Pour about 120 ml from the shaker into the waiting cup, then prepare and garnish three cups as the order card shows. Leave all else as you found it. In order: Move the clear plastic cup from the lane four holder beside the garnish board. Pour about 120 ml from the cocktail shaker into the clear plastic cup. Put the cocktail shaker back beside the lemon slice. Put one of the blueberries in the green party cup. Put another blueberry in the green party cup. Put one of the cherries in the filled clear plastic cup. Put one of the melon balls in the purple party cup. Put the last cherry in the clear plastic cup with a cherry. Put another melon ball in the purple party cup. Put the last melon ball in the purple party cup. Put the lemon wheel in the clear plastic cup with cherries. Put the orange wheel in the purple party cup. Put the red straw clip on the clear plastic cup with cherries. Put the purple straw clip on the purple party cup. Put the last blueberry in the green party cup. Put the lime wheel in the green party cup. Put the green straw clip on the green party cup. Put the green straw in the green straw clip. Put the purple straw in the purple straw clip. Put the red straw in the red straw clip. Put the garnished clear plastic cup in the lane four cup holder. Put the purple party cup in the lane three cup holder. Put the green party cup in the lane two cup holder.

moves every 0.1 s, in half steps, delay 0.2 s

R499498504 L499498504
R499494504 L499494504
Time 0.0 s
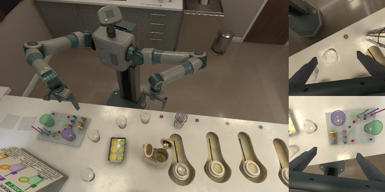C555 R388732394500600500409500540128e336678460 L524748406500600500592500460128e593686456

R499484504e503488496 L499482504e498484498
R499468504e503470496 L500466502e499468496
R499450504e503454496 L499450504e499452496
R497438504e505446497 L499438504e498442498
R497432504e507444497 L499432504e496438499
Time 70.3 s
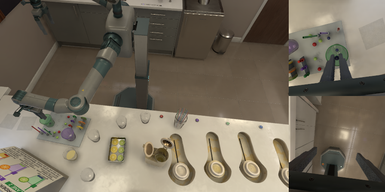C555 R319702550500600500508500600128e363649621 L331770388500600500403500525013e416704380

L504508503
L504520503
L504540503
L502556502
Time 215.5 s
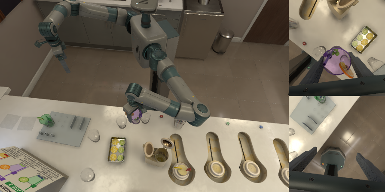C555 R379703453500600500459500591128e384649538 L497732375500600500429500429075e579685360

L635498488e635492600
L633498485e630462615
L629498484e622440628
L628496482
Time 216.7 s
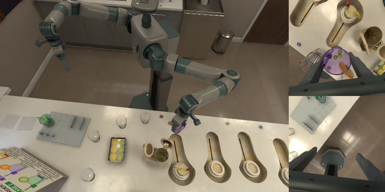C555 R380702454500600500459500591128e384649537 L565736360499600500429500429075e629682415

L607540441
L606540439
L606542439
L604542439e499516494
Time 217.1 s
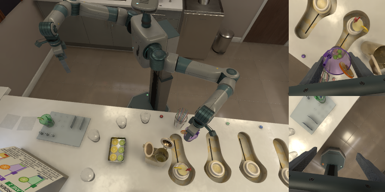C555 R379702454500600500459500591128e384649538 L584744349499600501429500429075e631686420

L604540439e494520487
L604540439e492518478
Re501502494 L604538439e489518471
L599538444
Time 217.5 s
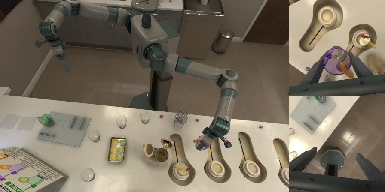C555 R379702454500600500459500591128e384649538 L603752338499600501429500429075e630689419

L590534448
L569526460
L544516472
L521506486
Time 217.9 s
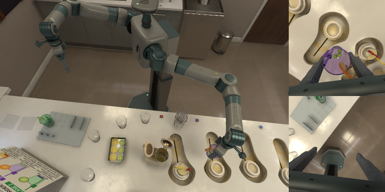C555 R380702453500600500459500591128e384649538 L620759329499600501429500429075e628692414

hold
hold
hold
hold
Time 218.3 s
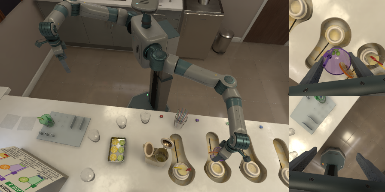C555 R379702454500600500459500591128e384649538 L623760327500600500429500429075e628692412

L507508495
L512518488
L525534478
L532546472500502500500
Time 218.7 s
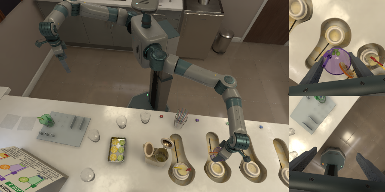C555 R379702454500600500459500591128e384649538 L624761326500600500429500429075e627693411

L537554468
L539558467
L537558468
L534558472
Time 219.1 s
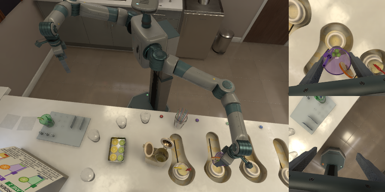C555 R379702453500600500459500591128e384649538 L629771320499600501429500430075e624697405

L524556480
L514552491
L506548499
L502542502
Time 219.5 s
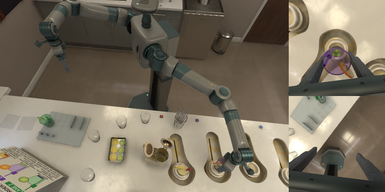C555 R379702453500600500459500591128e384649538 L634782315499600500429500430075e619703399

L502534502
L502526502
hold
L500504502
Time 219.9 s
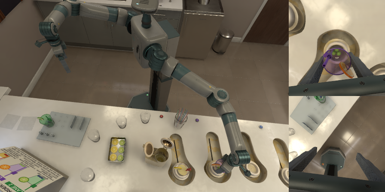C555 R379702454500600500459500591128e384649538 L634789315500600500429500430075e618706398

hold
hold
L501498504500500500521
hold
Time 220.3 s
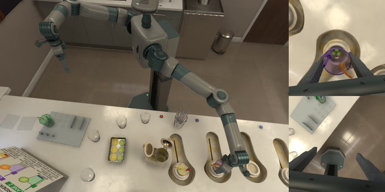C555 R379702454500600500459500591128e384649538 L634790315500600500429500430075e618707398

hold
hold
L500490502
L500478502
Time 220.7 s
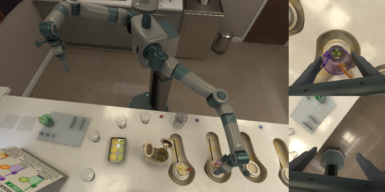C555 R379702454500600500459500591128e384649538 L634790315500600500429500430096e618707398

L500452502
L502424502
L501400504
L501386504
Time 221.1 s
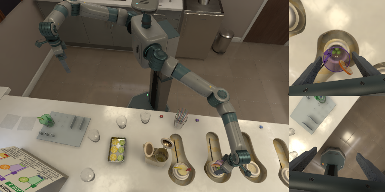C555 R379702453500600500459500591128e384649538 L634783315500600500429500430096e619703398

L482398499500496500500
L447426490500490502500
L412456479500484502500
L389476472500478500500
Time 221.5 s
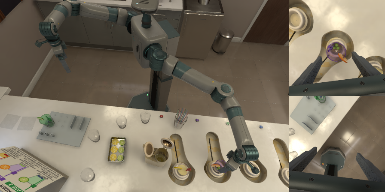C555 R379702454500600500459500591128e384649538 L631765315500600500431500428096e621694399

L377486470500476500500
L375488470500476500500e470506455
L375488470500476502500
L375488470500476502500
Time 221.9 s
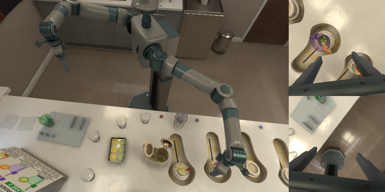C555 R379702453500600500459500591128e384649538 L610762309500600500441500419096e617693394

L373490471500474502500
L373490471500474500500
L374490469500476500500
L374488469500476502500e442498440
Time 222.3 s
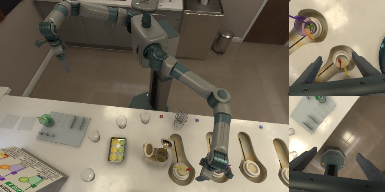C555 R379702454500600500459500591128e384649538 L584760302501600500457500410096e611693386

L374488469500476502500e435502436
L375488470500476502500
L375490470500476500500
L375490470500476500500
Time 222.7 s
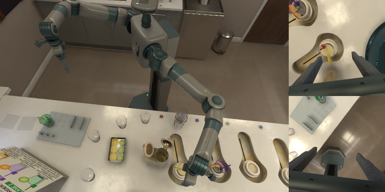C555 R379702454500600500459500591128e384649538 L564759297500600500469500405096e600692375

L375488470500476500500
L375488470500476502500
L377488472500476502500
L385490474498476502500
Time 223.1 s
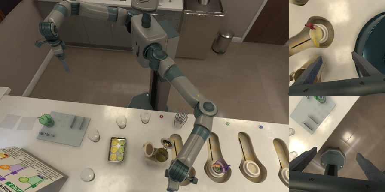C555 R379702454500600500459500591128e384649538 L541758291500600500484500401096e585690364

L405490477498480500500
L430492484498486500500
L459494492
L482496499
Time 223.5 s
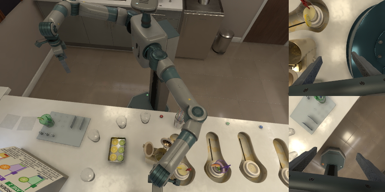C555 R379702453500600500459500591128e384649538 L523756286500600500497500400096e571688357

hold
hold
hold
hold
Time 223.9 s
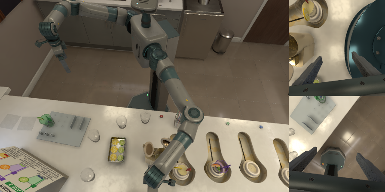C555 R380702454500600500459500591128e384649538 L521756285500600500498500400096e570688356

B501499497
B502497490
B505493479
B508489467
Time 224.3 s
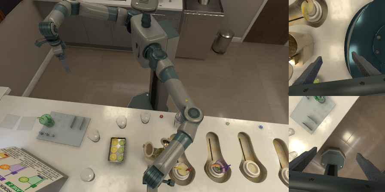C555 R378702455500600500460500592128e384649540 L517757285500600500497500400096e567688356

B510485456
B512482447
B514479439
B515477433
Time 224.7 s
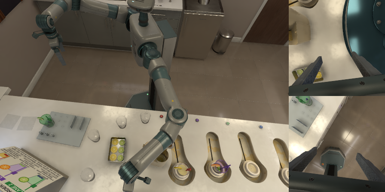C555 R365702478500600500472500596128e381649562 L481756292500600500484500401096e540688355

B516475427
B516473423
B517473422
L503494505 B517473422
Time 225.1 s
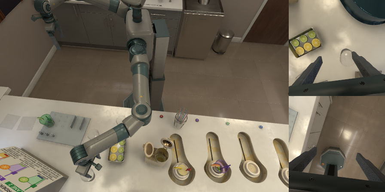C555 R350702520500600500493500600128e384649598 L423757313500600500463500407096e494688363

B516474423
B515475427
B515477432
B514479439
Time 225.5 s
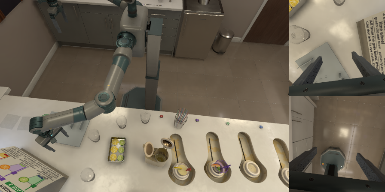C555 R344703568500600500517500599128e395649635 L368756349500600500443500418096e449688381

B512482448
B509486457
B507489467
B505493478
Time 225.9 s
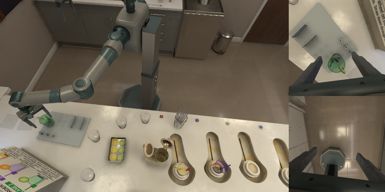C555 R347703601500600500532500595128e408648659 L335756382500600499430500428096e419688400

B502497490
hold
hold
hold
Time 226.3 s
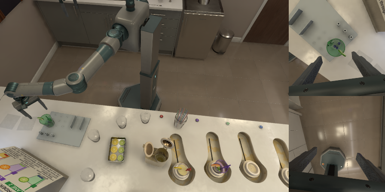C555 R349702609500600500536500593128e412648665 L328756390500600499427500431096e413688405

hold
hold
hold
hold
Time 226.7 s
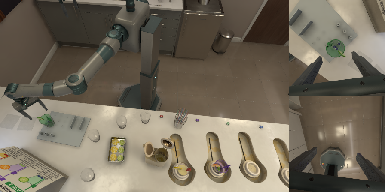C555 R348702609500600500536500593128e412649665 L328756390500600500427500431096e413688405

hold
R504498501 L506508499
L509520498
L513542496500498500500
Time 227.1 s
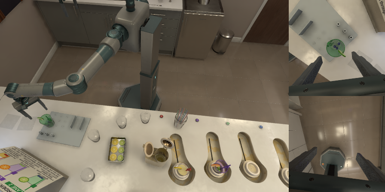C555 R348702608500600500536500593128e412649665 L328757390500600500427500431096e413688405

L516560493
R504498501 L518576491
L516582491500498500497
L511576494
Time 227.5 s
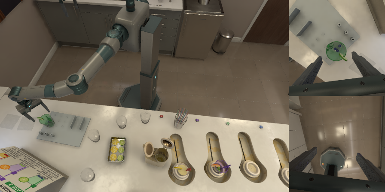C555 R348702609500600500536500593128e412649665 L330767389500600500428500431096e414689404

L506566499500498500497
L504550501500500502497
L504534503500500502497
L504518501
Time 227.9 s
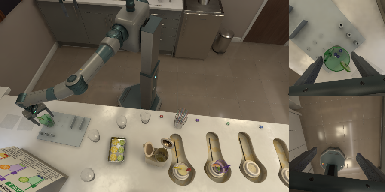C555 R348702609500600500536500593128e412649665 L331781388500600500429500430089e412690405

hold
hold
L502496502500500500497
hold
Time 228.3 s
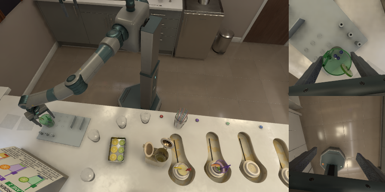C555 R349702609500600500536500593128e412649665 L331783388500600500429500430089e412690405

L502496502500500500497
hold
L504496501500500500497
hold
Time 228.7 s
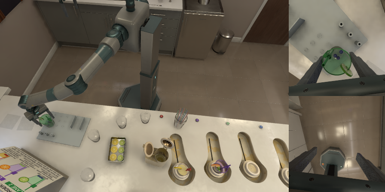C555 R348702609500600500536500593128e412649665 L331783388500600500429500430083e411690406

L504496501500500500497
hold
L504498503500500500497
hold
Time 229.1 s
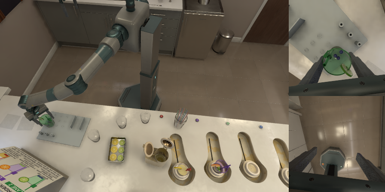C555 R348702609500600500536500593128e412649665 L331783387500600500429500430077e411690406

L504494503
L504484501500500500497
L502470500
L502454500500506500500
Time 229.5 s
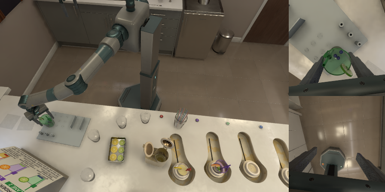C555 R348702609500600500536500593128e412649665 L331782388500600500429500430075e412690405

L504440503500512500500
L504440503500522500500
L504444503500530500500
L504452503500536500500
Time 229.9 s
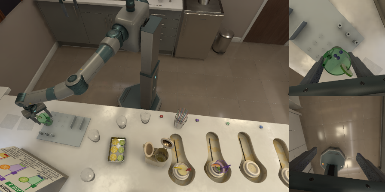C555 R348702609500600500536500593128e412649665 L331773388500600500424500435074e414689404

L502454500500540500500
L502454502500544500500
L504454501500544500500
L504454501500544500500
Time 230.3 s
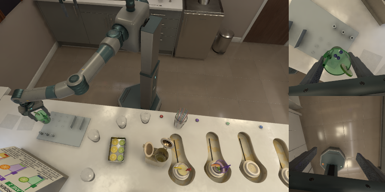C555 R348702609500600500536500593128e412649665 L331765388500600500411500455074e415688404

L504452503500544500500
L504452503500544500500
L504454503500544500500
L504454503500544500500
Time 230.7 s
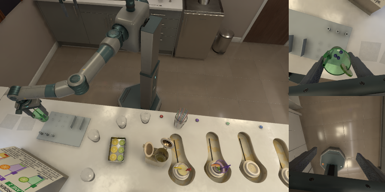C555 R349702609500600500536500593128e412649665 L331757388500600500402500482074e416688404

L502454502500544500500
L502454500500544500500
L502456500500542500500
L504462503500534500500
